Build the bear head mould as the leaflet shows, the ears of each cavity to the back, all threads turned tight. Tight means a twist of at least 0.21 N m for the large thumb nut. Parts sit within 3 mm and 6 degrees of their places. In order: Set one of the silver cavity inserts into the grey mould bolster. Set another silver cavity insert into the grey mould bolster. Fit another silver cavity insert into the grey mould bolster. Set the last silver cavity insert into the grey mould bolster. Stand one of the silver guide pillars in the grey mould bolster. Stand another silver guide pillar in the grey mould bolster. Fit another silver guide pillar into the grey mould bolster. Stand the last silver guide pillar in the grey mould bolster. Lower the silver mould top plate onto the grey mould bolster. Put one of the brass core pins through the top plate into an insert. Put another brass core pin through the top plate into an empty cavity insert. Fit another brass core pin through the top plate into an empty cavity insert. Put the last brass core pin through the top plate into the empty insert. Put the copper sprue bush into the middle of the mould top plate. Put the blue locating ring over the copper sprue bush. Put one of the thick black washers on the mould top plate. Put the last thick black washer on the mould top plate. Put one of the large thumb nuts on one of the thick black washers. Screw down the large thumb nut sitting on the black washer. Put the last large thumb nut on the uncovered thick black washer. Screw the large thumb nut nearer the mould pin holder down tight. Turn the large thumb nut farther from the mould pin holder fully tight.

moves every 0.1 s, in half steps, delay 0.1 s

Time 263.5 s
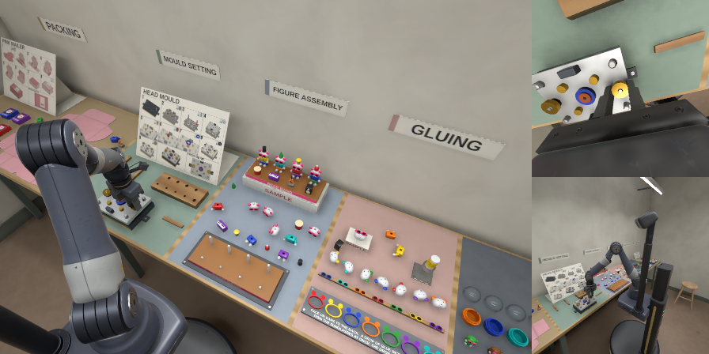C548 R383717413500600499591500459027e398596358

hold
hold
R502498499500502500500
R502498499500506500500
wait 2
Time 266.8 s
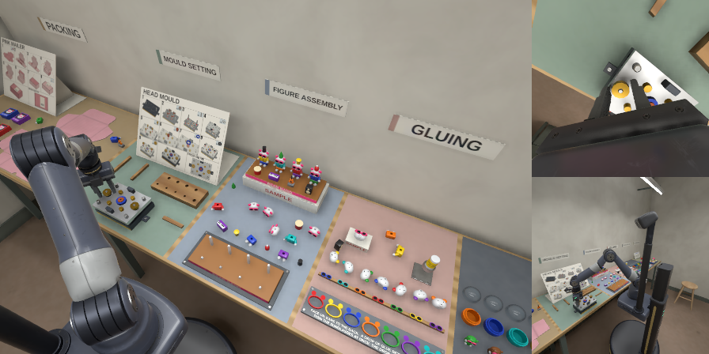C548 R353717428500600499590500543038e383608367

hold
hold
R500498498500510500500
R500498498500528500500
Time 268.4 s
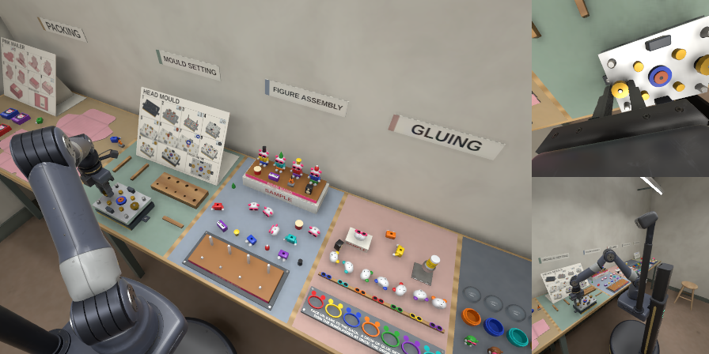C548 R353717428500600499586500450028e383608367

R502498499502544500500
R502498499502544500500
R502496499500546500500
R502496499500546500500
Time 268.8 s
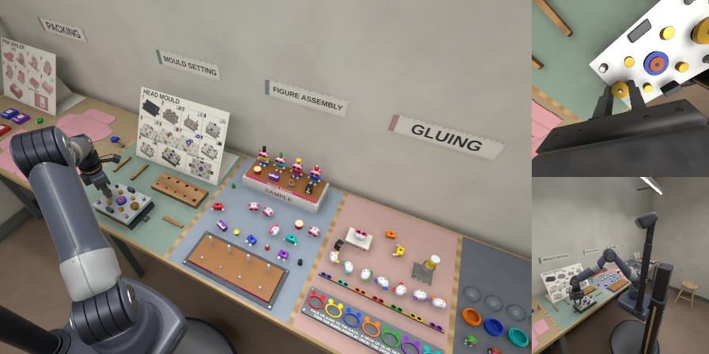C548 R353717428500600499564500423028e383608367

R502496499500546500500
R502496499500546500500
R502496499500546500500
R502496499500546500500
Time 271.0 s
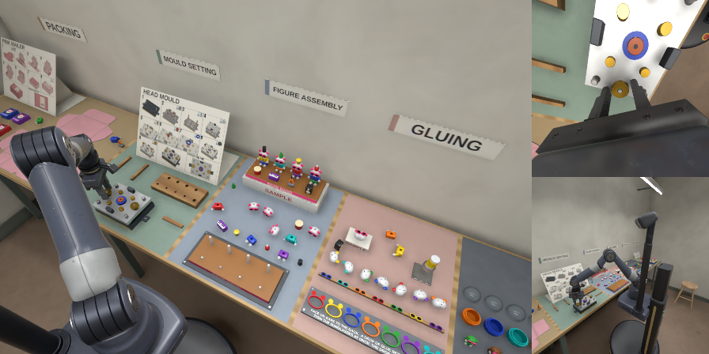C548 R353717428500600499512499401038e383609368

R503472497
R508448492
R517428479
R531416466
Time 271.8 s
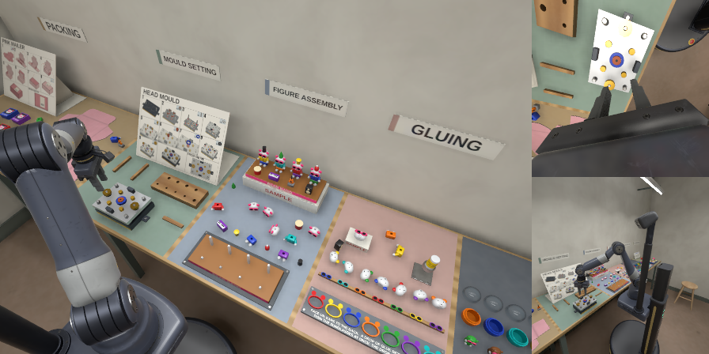C548 R361693418500600499512499401039e392594353

R511492488
hold
hold
hold
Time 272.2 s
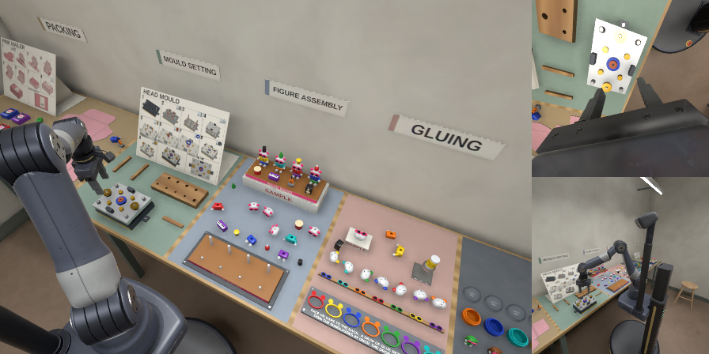C548 R363691416500600499512499401060e394592349

hold
hold
hold
hold
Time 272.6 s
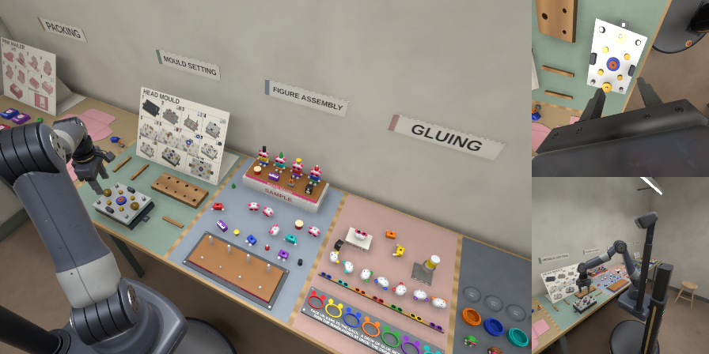C548 R363691416500600499512499401060e394592349

hold
hold
hold
hold
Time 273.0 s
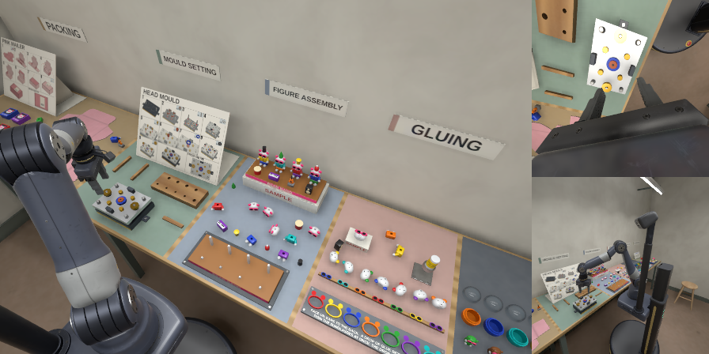C548 R363691416500600499512499401060e394592349

done
